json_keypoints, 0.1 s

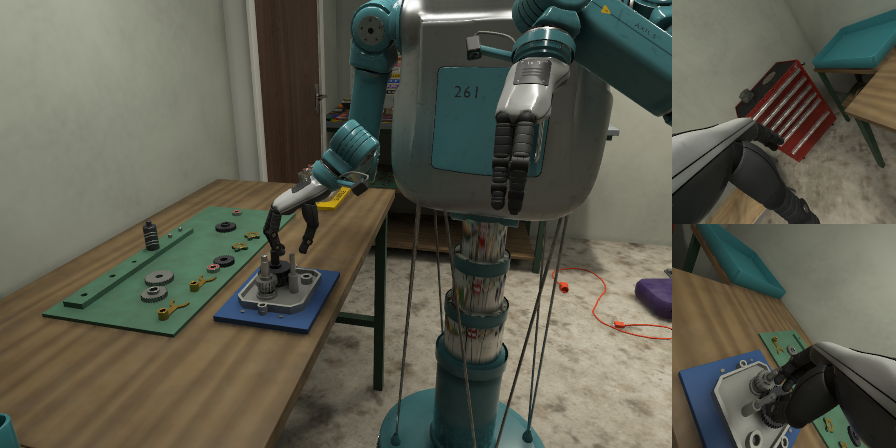R 320 -309 113, 2 -9 -100, 51 -85 8, 25, tips 15 27 125, 24 67 125, 7 67 125. L 468 66 316, 0 0 -100, -100 0 0, 96, tips 15 12 123, 21 -106 124, 4 -106 125. Base. Camera 1014 95 471, -85 -38 -37, -40 91 -2
{"right": {"points": [318.3, -298.9, 232.1, 308.5, -290.2, 110.7, 331.7, -328.8, 114.5], "thumb": [14.6, 27.2, 124.6], "index": [24.3, 67.3, 125.3], "middle": [6.5, 67.5, 125.3]}, "left": {"points": [468.1, 66.2, 435.7, 410.1, 66.1, 315.7, 526.1, 66.2, 315.7], "thumb": [15.2, 12.0, 123.1], "index": [21.2, -105.7, 124.2], "middle": [4.1, -106.2, 125.3]}, "base": [0.0, 0.0, 0.000]}

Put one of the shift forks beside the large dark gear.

{"right": {"points": [325.3, -335.9, 245.4, 315.3, -324.7, 124.1, 336.6, -365.5, 127.4], "thumb": [14.7, 26.6, 124.3], "index": [24.5, 67.8, 125.3], "middle": [6.6, 67.3, 125.5]}, "left": {"points": [468.1, 66.0, 435.7, 410.2, 66.0, 315.6, 526.2, 66.1, 315.7]}}
